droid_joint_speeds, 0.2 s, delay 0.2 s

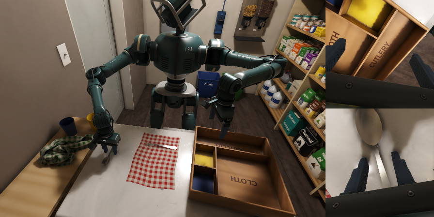R joints 71 40 -84 72 -102 80 -145, 544 -273 862, -1 0 -100, -5 -100 1, 40. L joints 102 46 -97 98 -81 90 -24, 476 213 1050, -1 0 -100, -97 -25 1, 110. Torso joints 435. Base. Camera 1021 48 1535, -79 -10 -61, -15 99 2

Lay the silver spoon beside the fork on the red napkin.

[0.00, 0.00, 0.00, 0.00, 0.00, 0.00, 0.00, 1.00, 0.00, 0.00, 0.00, 0.00, 0.00, 0.00, 0.00, 0.00, 0.000, 0.000, 0.000, 0.00]
